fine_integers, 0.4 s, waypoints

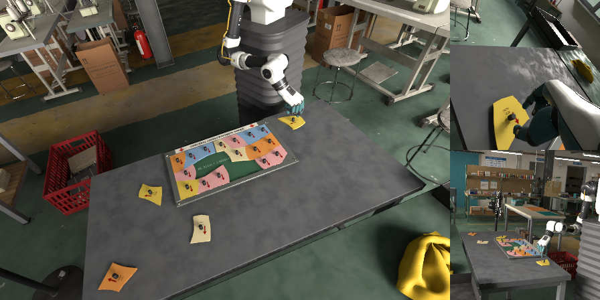R 353 -257 56, 0 -1 -100, 98 22 0, 19, tips 15 23 125, 15 71 125, 6 43 74, -10 40 66, -21 39 60. Base. Camera 845 -976 737, -58 38 -72, 65 75 -13
35327,-25747,5576,19622,24448,-87,1893,1498,2318,12479,1527,7106,12547,607,4316,7423,-954,4013,6588,-2103,3933,5970,0,0,0

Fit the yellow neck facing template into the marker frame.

35440,-25077,4492,19100,24935,-15,1870,1555,2284,12475,1519,7096,12538,573,4353,7366,-958,4028,6590,-2085,3929,5978,-1,13,0
